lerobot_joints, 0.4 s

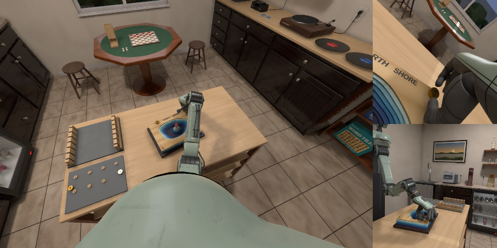R joints 14 29 83 16 -75 -32, 753 -98 66, 7 -8 -99, 95 29 4, 16, tips 22 31 129, 23 81 131, 8 52 89, -13 48 79. Torso joints 624. Base. Camera 103 -11 796, 59 -9 -81, -15 -99 0
{"j1.pos": 13.8, "j2.pos": 28.8, "j3.pos": 82.6, "j4.pos": 15.6, "j5.pos": -74.5, "j6.pos": -31.8, "grip.pos": 14, "thumb_x.pos": 21.8, "thumb_y.pos": 31.3, "thumb_z.pos": 128.9, "index_x.pos": 22.8, "index_y.pos": 81.2, "index_z.pos": 130.6, "middle_x.pos": 7.7, "middle_y.pos": 52.2, "middle_z.pos": 89.3, "ring_x.pos": -13.4, "ring_y.pos": 48.2, "ring_z.pos": 79.2, "t1.pos": 624.5, "forward.pos": 0.0, "left.pos": 0.0, "turn_left.pos": 0.0}

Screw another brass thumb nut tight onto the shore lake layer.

{"j1.pos": 16.9, "j2.pos": 31.4, "j3.pos": 77.6, "j4.pos": 29.8, "j5.pos": -78.6, "j6.pos": -68.4, "grip.pos": 14, "thumb_x.pos": 21.8, "thumb_y.pos": 30.9, "thumb_z.pos": 128.3, "index_x.pos": 22.8, "index_y.pos": 81.1, "index_z.pos": 130.6, "middle_x.pos": 8.2, "middle_y.pos": 52.3, "middle_z.pos": 89.6, "ring_x.pos": -13.4, "ring_y.pos": 48.0, "ring_z.pos": 79.0, "t1.pos": 624.5, "forward.pos": 0.0, "left.pos": 0.0, "turn_left.pos": 0.0}
